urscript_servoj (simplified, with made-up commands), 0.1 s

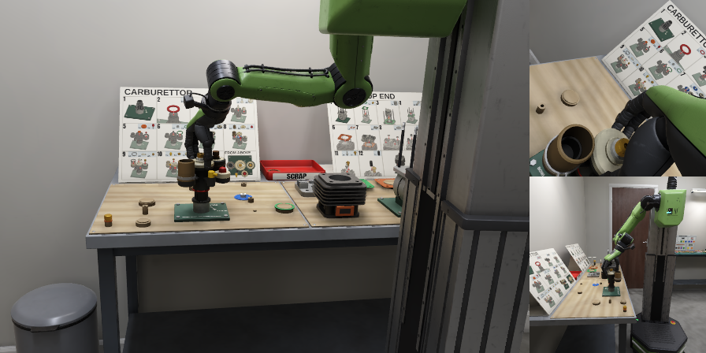R joints -18 38 119 -89 73, 345 -394 133, -6 -2 -100, 52 -85 -2, 50, tips 15 15 124, 24 79 125, 6 80 125, -10 43 56. Torso joints 813. Base. Camera 220 719 414, -2 -96 -27, -100 1 4
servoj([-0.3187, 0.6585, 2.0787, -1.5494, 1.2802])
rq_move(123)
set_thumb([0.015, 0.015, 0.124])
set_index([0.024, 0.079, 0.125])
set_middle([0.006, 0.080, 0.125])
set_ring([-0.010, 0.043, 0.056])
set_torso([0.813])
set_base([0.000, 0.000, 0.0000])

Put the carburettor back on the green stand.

servoj([-0.3249, 0.6577, 2.0799, -1.5349, 1.2918])
rq_move(163)
set_thumb([0.018, 0.048, 0.115])
set_index([0.023, 0.063, 0.123])
set_middle([0.006, 0.064, 0.121])
set_base([0.000, 0.000, 0.0006])
